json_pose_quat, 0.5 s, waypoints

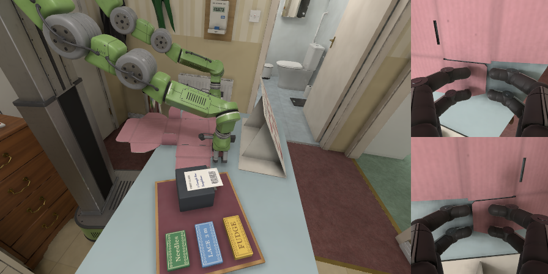R 607 -176 4, 0 24 -97, 0 97 24, 24, tips 18 -20 131, 18 20 131, -18 20 131, -18 -20 131. L 608 178 4, 0 -24 -97, 0 97 -24, 24, tips 18 20 131, 18 -20 131, -18 -20 130, -18 20 131. Base. Camera 505 -767 553, 6 79 -61, 100 -3 6
{"right": {"position": [0.607, -0.176, 0.004], "rotation": [0.002, 0.002, -0.993, -0.122], "gripper": 0.024, "thumb": [0.018, -0.020, 0.131], "index": [0.018, 0.020, 0.131], "middle": [-0.018, 0.020, 0.131], "ring": [-0.018, -0.020, 0.131]}, "left": {"position": [0.608, 0.178, 0.004], "rotation": [0.001, -0.002, -0.992, 0.123], "gripper": 0.024, "thumb": [0.018, 0.020, 0.131], "index": [0.018, -0.020, 0.131], "middle": [-0.018, -0.020, 0.130], "ring": [-0.018, 0.020, 0.131]}, "base": [0.000, 0.000, 0.000]}

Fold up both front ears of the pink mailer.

{"right": {"position": [0.607, -0.175, -0.001], "rotation": [0.001, 0.002, -0.993, -0.122]}, "left": {"position": [0.606, 0.177, 0.000], "rotation": [-0.002, 0.002, -0.993, 0.120], "index": [0.018, -0.019, 0.130], "ring": [-0.018, 0.020, 0.130]}}
